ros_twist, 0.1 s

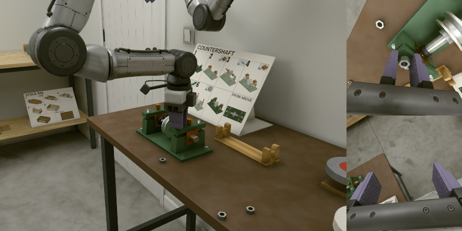R 593 -162 454, 25 72 -64, 94 -34 -1, 94. L 25 85 107, -1 0 -100, 54 -84 -1, 24. Base. Camera -651 594 437, 76 -55 -34, -58 -81 2

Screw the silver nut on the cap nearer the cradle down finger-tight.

right_twist: {linear: {x: 0.000, y: 0.000, z: 0.000}, angular: {x: 0.00, y: 0.00, z: 0.00}}
right_gripper: {position: 0.094}
left_twist: {linear: {x: 0.002, y: 0.005, z: 0.001}, angular: {x: -0.08, y: -0.04, z: 2.05}}
left_gripper: {position: 0.024}
cmd_vel: {linear: {x: 0.000, y: 0.000}, angular: {z: 0.00}}
